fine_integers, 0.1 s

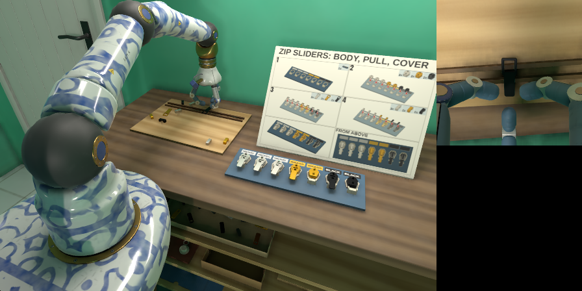R 682 54 30, 1 0 -100, 60 80 0, 28, tips 0 -22 133, 19 11 133, -19 11 132. Base. Camera -166 -344 496, 76 33 -57, 39 -92 -2
68180,5363,3043,9847,29770,-3,2751,0,-2167,13274,1891,1109,13253,-1893,1055,13242,0,0,0

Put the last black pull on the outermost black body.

68196,5373,1712,9827,29757,17,2770,0,-2181,13278,1897,1121,13246,-1905,1054,13235,0,-2,0
